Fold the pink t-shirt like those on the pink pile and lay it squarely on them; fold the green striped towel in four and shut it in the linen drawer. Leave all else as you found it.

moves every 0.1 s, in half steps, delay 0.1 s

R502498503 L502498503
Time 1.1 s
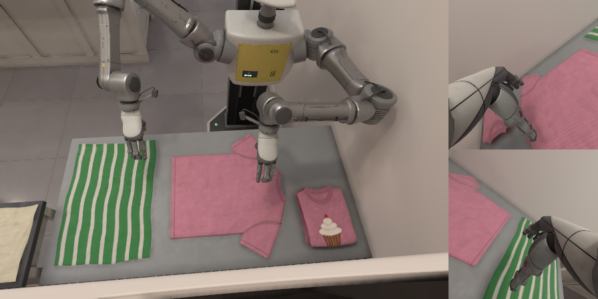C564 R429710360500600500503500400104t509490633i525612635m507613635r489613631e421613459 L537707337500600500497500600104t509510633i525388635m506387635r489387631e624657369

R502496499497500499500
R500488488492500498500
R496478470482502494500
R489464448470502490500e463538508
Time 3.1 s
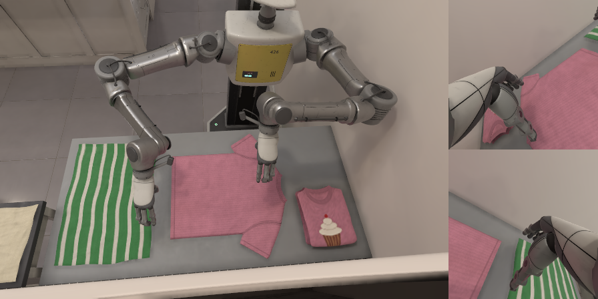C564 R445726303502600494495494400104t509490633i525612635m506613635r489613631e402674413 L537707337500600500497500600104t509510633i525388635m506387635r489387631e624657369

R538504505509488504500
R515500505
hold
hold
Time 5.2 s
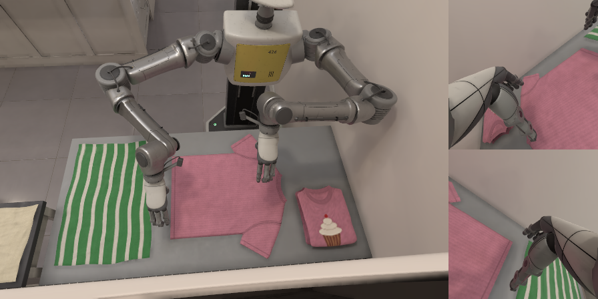C564 R452727303500600500503500400104t509490633i525612635m506613635r489613631e404676406 L537707337500600500497500600104t509510633i525388635m506387635r489387631e624657370

R523498503 L523498503 B500489500
R524498502e509502485 L525498503 B500488500
R525498503e511498484 L525498503 B500488500
R528496504 L528498504 B500487500
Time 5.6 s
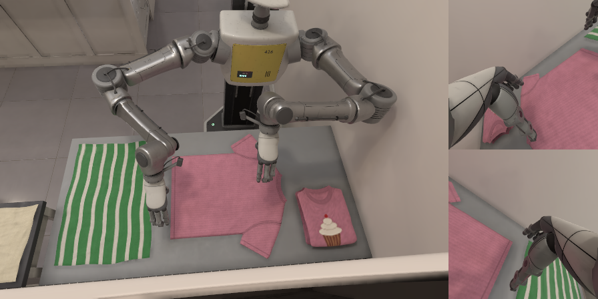C564 R452727303500600500503500400104t509490633i525612635m506613635r489613631e401676404 L537707337500600500497500600104t509510633i525388635m506387635r489387631e624657371

R531498505 L533500504 B500486500
R532496502 L532498502 B500485500
R533498504 L530498503 B500485500
R535498504 L533498504 B500484500
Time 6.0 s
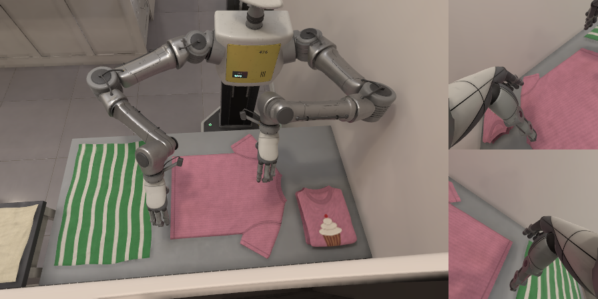C564 R452727304500600500503500400104t509490633i525612635m506613635r489613631e397676401 L537707337500600500497500600104t509510633i525388635m506387635r489387631e624657372

R535498504 L535498504 B500483500
R537498503 L537498503 B500482500
R536498501 L537498503 B500482500
R536498501 L537498503 B500482500
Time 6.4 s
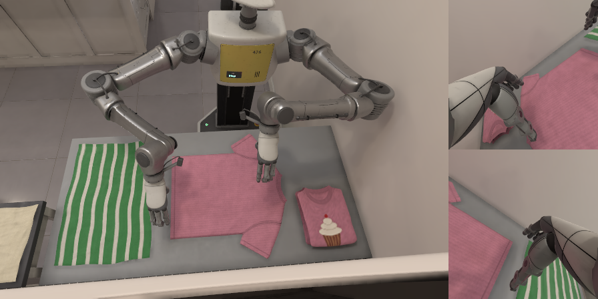C564 R452727304500600500503500400104t509490633i525612635m506613635r489613631e393677398 L537706337500600500496500600104t509510633i525388635m506387635r489387631e623657375

R537496503 L539498502 B500482500
R538496505 L539498502 B500482500
R538496505 L538500505 B500482500
R538498505 L538500505 B500482500
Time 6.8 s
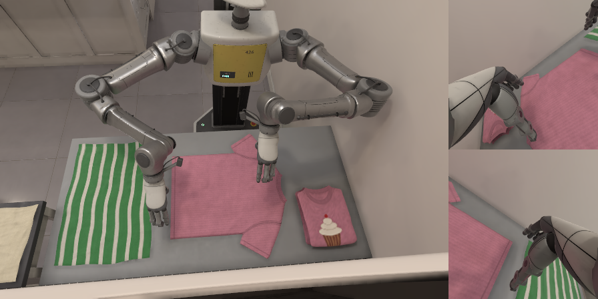C564 R452727304500600500503500400104t509490633i525612635m506613635r489613631e388679394 L537706337500600500497500600104t509510633i525388635m506387635r489387631e623658378

R537498503 L537498503 B500482500
R537498503 L535498504 B500482500
R537498503 L535498504 B500482500
R534498503 L534498503 B500483500
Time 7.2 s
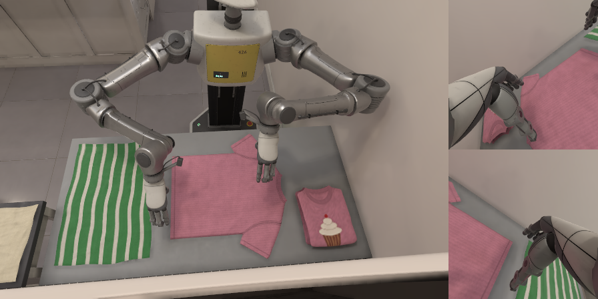C564 R452727304500600500503500400104t509490633i525612635m506613635r489613631e384680390 L537707337500600500497500600104t509510633i525388635m506387635r489387631e622658381

R534498503e521502480 L534498503 B500484500
R532498502e520498479 L533498504 B500484500
R533496504 L533498504 B500485500
R528500504 L530498503 B500485500
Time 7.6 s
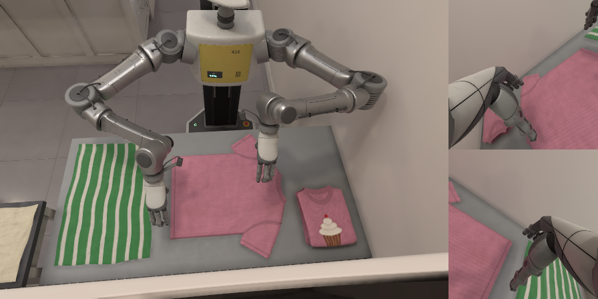C564 R452726303500600500503500400104t509490633i525612635m506613635r489613631e381680386 L537706338500600500497500600104t509510633i525388635m506387635r489387631e621658385

R527496502 L527498502 B500486500
R527498502 L527500502 B500487500
R524498504 L523500503 B500489500
R523498503 L524498504 B500489500
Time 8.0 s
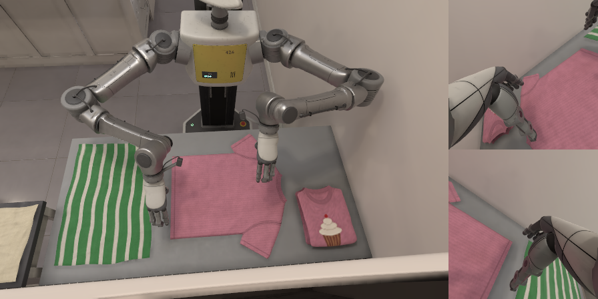C564 R451727303500600500503500400104t509490633i525612635m506613635r489613631e379681383 L537707337500600500497500600104t509510633i525388635m506387635r489387631e620658389

R521498504 L521498504 B500490500
R518498503 L516498504 B500491500
R514498503 L514498503 B500493499
R513498502 L513498502 B500494500
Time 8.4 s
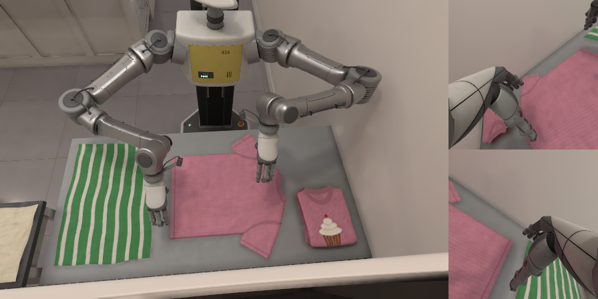C564 R451727304500600500503500400104t509490633i525612635m506613635r489613631e377681381 L537707337500600500497500600104t509510633i525388635m506387635r489387631e619659391

R510498501 L511498503 B500495500
R508498502 L508498502 B500496500
L505498501
R502498503
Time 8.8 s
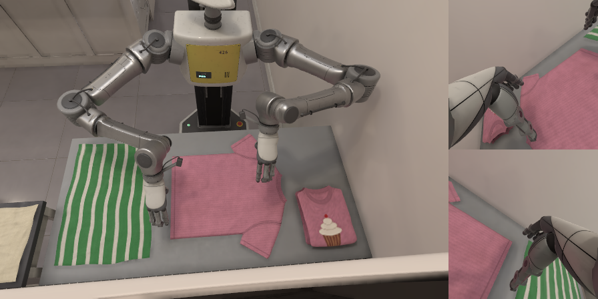C564 R451727303500600500503500400104t509490633i525612635m506613635r489613631e376682380 L537706337500600500497500600104t509510633i525388635m506387635r489387631e618659393

hold
L502500503
R501498502
hold
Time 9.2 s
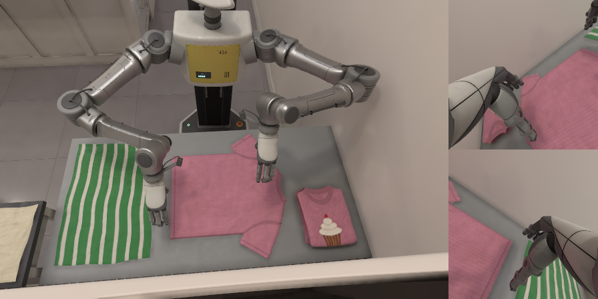C564 R451727304500600500503500400104t509490633i525612635m506613635r489613631e376682380 L537707337500600500497500600104t509510633i525388635m506387635r489387631e618659393

hold
R502500499t500501500i500499500m500499500r500499500 L502502487t500499500i500501500m500501500r500501500
R503500493t500503501i500498501r500497500 L501504471500502500500t500496501i500502501r500503500
R504502491t500511503i500494502m500495501 L501508460500504500500t500489503i500506502m500504501
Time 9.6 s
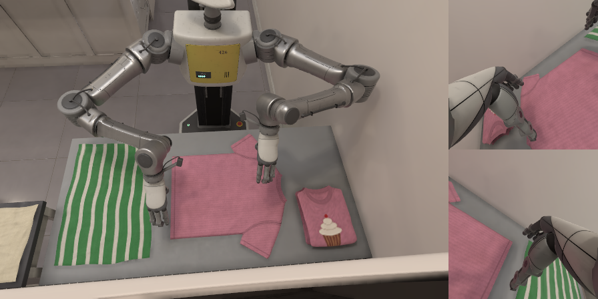C564 R452727303500600500503500400104t509491633i525611635m506612635r489613631e376682379 L537707336500600500497500600104t509509633i525389635m506388635r489387631e618659393

R505504490t500503500i500497500m500497500r500498500 L502508457t500498500i500503500m500502500
R505506490t499500500i500499500m500501500r500497500 L502510454498504501500t500501500i499500500m500499500r500502500
R505506490500498500500t499505501i500497501m500499500r500495500 L503512451t499497500i500501500m500500499r500504500
R505508490t500500499i500505499m500497500r500498500 L503516447498504501500t500501500i500495499m500501500r500501500
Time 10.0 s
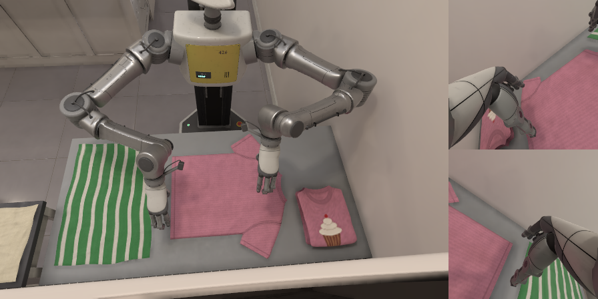C564 R453728301500600500503500400096t509495634i525604637m506610636r489609631e378683378 L538709326500600501500499600098t509506634i524393637m506389636r489391631e617661390

R506510487t500501499i500502498r500496500 L501520443500504500500t500498499i501499499m500505500r500503500
R505512485t500499498i500497498m500496499 L501524441499504498500m500505500r500504500
R506512487t500502500i500495499m500496500r500495500 L502526442497504499500i500500499m500505500r500505500
R506514487t501504500i500496498m500495500r500496500 L504528441498506501500t501497500i500502498m500505500r500504500
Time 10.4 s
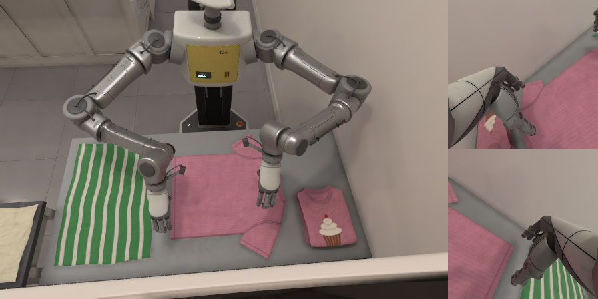C564 R454731297500600500504500400090t510498634i524602637m506605635r489604631e380684377 L538714314501600501502499600091t510503634i525397637m506394635r489395631e613665386

R506516487499498498500t501505500i500501499m500495500r500495500 L502530442498506501500t500496501i500496499m500501500r500501500
R506518487i500498500m500495500r500496500 L504534441498504501500t501483501i500501500m500504500r500501500
R506520487t501504500i500495500m500495500r500495500 L502538445497504499500t500498500i500496499r500503500
R506520487t501505500i500495500m500495500r500496500 L503538447498506501500t500500499i500502499m500505500r500505500
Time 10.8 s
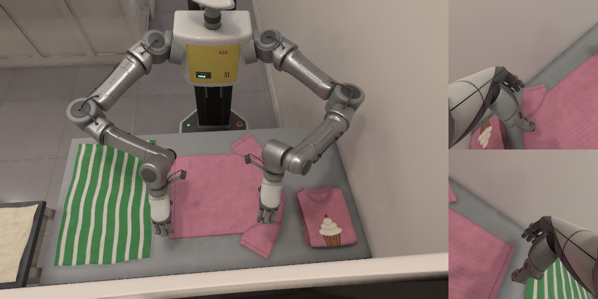C564 R455734294500600500505500400080t511503634i524600636m506599635r489598631e382687375 L539721301500600501506499600079t511493635i525396637m506399635r489398631e609670382

R506520487t501505500i500496500m500495500r500495500 L502540450498506501500t500501499i500504498m500505500r500505500
R505520490498498501500t501505500i500495500m500495500r500496500 L503540451498504501500i500508499m500505500r500505500
R505522490t501505500m500495500r500495500 L502540454497504499500t501496500i500509500m500505500r500505500
R504524491t501505500i500496500m500495500r500496500 L501542460497506499500t501496500i500505500m500505500r500505500
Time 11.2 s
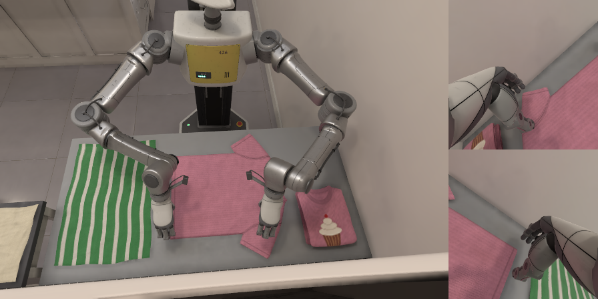C564 R456739291500600500505500400068t512509634i524593636m506593635r489592631e385689374 L540729291500600501510499600074t511493634i525402635m506405635r489404631e604676379

R504526491t500504500m500499500r500496500 L500544462t501496500i500505500m500505500r500505500
R505528492t501515499i500491500m500496500r500497500 L503546466498504501500t501496500i500504500m500504500r500504500
R505528492500498500500t500502500i501498500m500497500 L502548468498504501500t501496500i500505500m500505500r500504500
R503528493t500502500i501496500m500495500r500497500e513512494 L502548473498504501500t501496500i500505500r500503500
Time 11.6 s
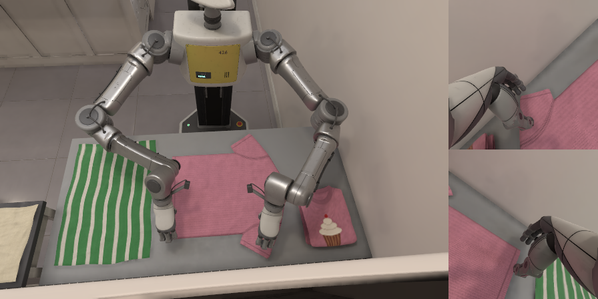C564 R457745289500600500506500400052t513519634i524586636m506588635r489588631e387693373 L540739283500600501513499599063t512488634i524409635m506410635r489410631e599682375

R504526495t500503500i500497500m500498500r500496500 L502544476497504499500t501496500i500505500m500504500r500504500
R505522497t501513498i499492499m500497499r500496500 L502542480497504499500t500497500i500502500m500501500
R503522498t500501500i500498500m500498500r500498500 L501540483t501489499i500506499m500504499r500503500
R501522497t499498500i500499500m500499500r500498500 L501536486500502500500t500499500i500503500m500502500
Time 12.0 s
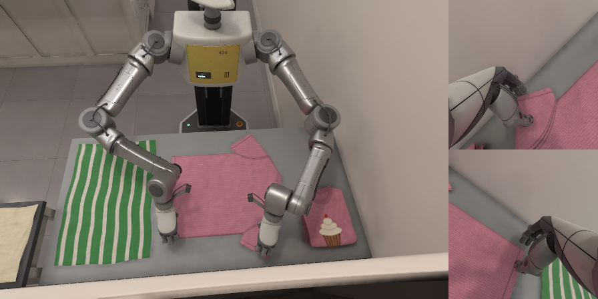C564 R458750288500600500506500400041t515526633i524581635m506584635r489584631e389695373 L540748277500600500516500599054t513484634i524414635m506414635r489414631e595688374

R501518497t499495501m500497500 L500530488500502500500t500497500i500503500m500502500
R500510500 L501518495t499503500i500499500
Rm500498500
hold
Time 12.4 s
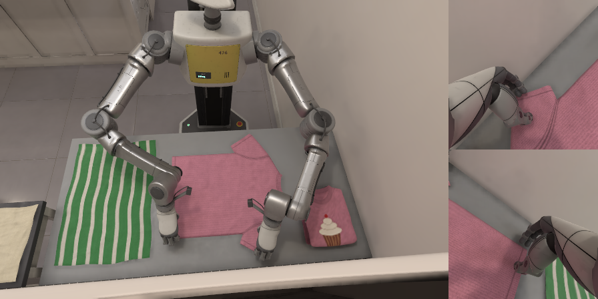C564 R458754287500600500506500400045t514521634i525582635m506582635r489582631e390698373 L541754275500600501517499599048t513481634i524417635m506417635r489416631e591692373

L499496503m500499500
R501498502500498500500
R501498502
L498496504
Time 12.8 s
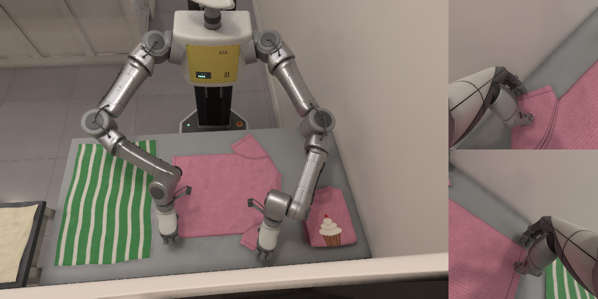C564 R458754287500600500507500400045t514521634i525581635m506581635r489582631e389698373 L541754275500600500517500599050t513482634i524416635m506416635r489416631e591692373

hold
hold
hold
R499506503497500499500 L500504504497502502500
R499514503 L500512504494502501500
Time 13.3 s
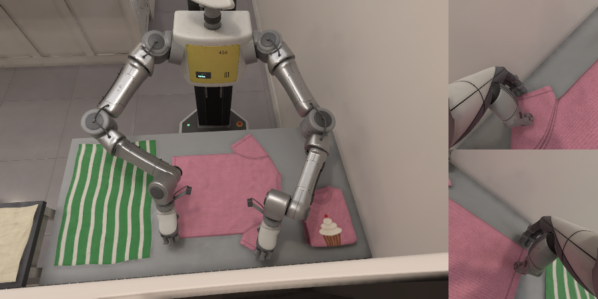C564 R458754287500600500507500400045t514521634i525581635m506581635r489582631e389698373 L540754275500600500517500599050t513482634i524416635m506416635r489416631e591692373

R499518503497500499500 L500516504496500500500
R501514502 L499514503
R501510502 L499510503
R501502502
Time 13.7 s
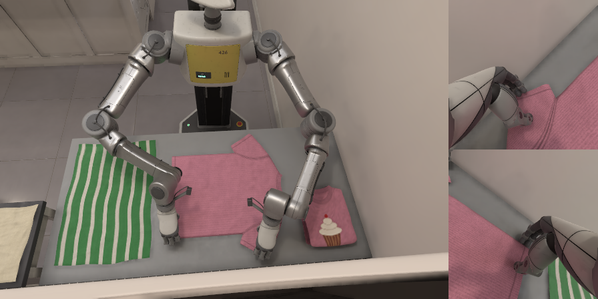C564 R458757287500600499507499400045t514521634i525581635m506581635r489582631e389700373 L540757275500600498518502598050t513482634i524416635m506416635r489416631e592694373

hold
R499496503
hold
hold
R498498501
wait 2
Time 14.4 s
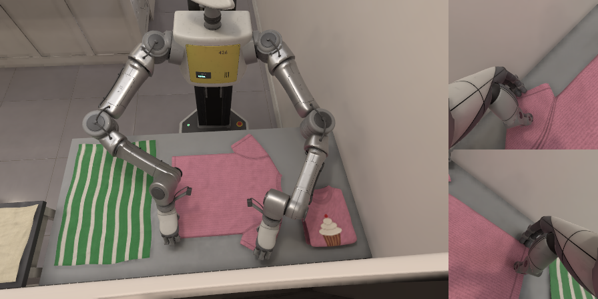C564 R458757287500600498507498400045t514521634i525581635m506581635r489582631e389701373 L540757275500600498518502598050t513482634i524416635m506416635r489416631e592694373

R499498503
hold
hold
R499502503 L501500502
R499504503 L501504502
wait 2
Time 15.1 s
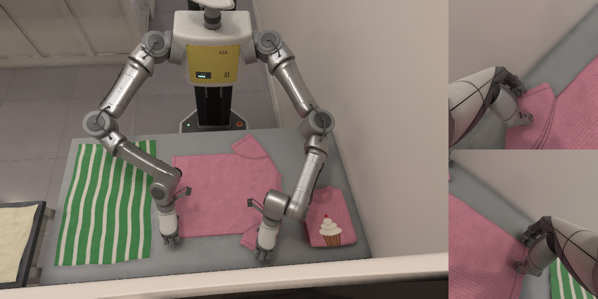C564 R458758287500600498507498400045t514521634i525581635m506581635r489582631e389701374 L540758275500600498518502598050t513482634i524416635m506416635r489416631e592695373

hold
R501502502 L499500503
R501504502t500499500 L499502503
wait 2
R500502504r500497500 L500500504t500498500i500503500m500503500r500503500
R499502505t500509499i500495499m500498500r500494500 L500500507t500491500i500505500m500502500r500505500
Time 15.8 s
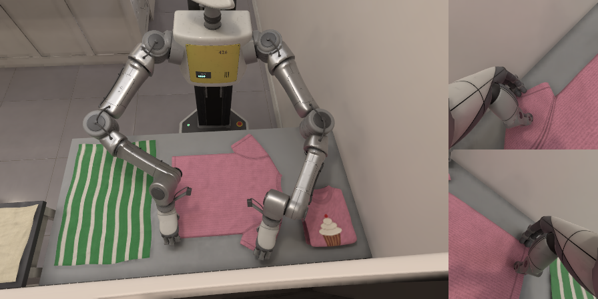C564 R458758287500600499507499400045t514521634i525581635m506581635r489582631e389701374 L540758275500600498518502598050t513482634i524416635m506416635r489416631e592695373

R498502508t502521496i499488498m500494499 L501500509t501479497i500511499m500506499r500505500
R498502508t503532491i499482496m500490498 L501500509t503467491i499518497m500510498r500504500
R500502507t503530490i499483496m500489498r500496500 L502500508t503469489i499518495m500512497r500505500
R501498506t501519493i499487497m500490498r500494500 L501498509t501480493i499514497m500511498r500507500
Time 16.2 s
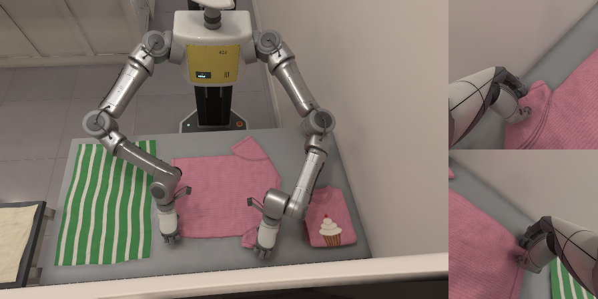C564 R458759288500600499507499400016t517540630i524570633m506575634r489576631e389701374 L540758276500600498518502598021t517462631i524428634m506422634r489421631e593695374

R501498509t499507498r500493500 L501496509t498496500i500506499r500508500
R501498509t499504500i499492499m500496500r500493500 L501496509t498500502i500505500m500503501r500507500
R498498508t498502500i500493499r500494500 L501496509t498502502m500502501r500506500
R500498507t498501501i500494499 L501498509t498503502i500504500r500505500
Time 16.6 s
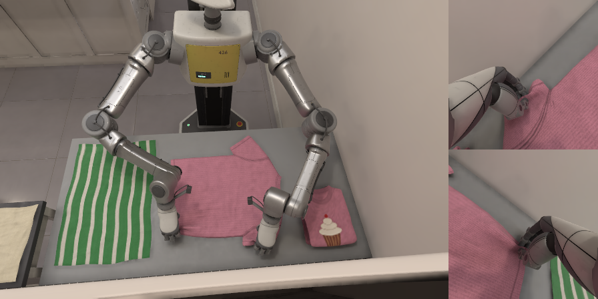C564 R458759289500600498507498400000t519549628i524565633m506567633r489569631e388702374 L541758277500600498518502598000t519450628i524435633m506433633r489430631e594695374

R500500507t498500501m500497501r500496500 L501498509t498503502m500502501r500504500
R500500507t499502500m500497500 L501498509t498501501r500503500
R500498507t499504499i499495499m500497500r500497500 L501498509t499498500i499504499m500502500r500503500
R500500507t500507497i499493498m500497499 L501498509t499494498i499505499m500503499
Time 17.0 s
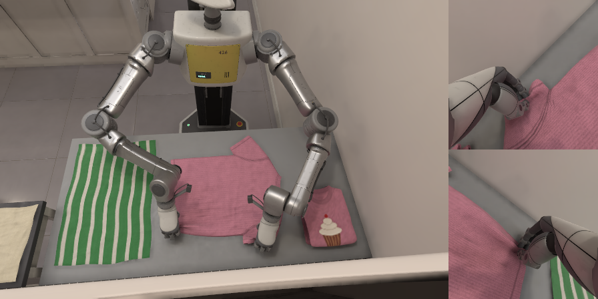C564 R458759290500600498507498400000t518547630i524562634m506564634r489563631e387702375 L541758278500600498518502598002t518454631i524438634m506435634r489435631e596694375

R500500507t500511496i499490497m500496499r500498500 L502498508t500489496i499508498m500505499r500502500
R498500508t501515493i499488495m500495498 L502498508t501485493i499511496m500505498r500502500
R498500508t502521490i498485494m500493497 L501498509t502479490i498514494m500506498r500502500
Rt502520490r500499500 Lt502480490m500505498r500502500
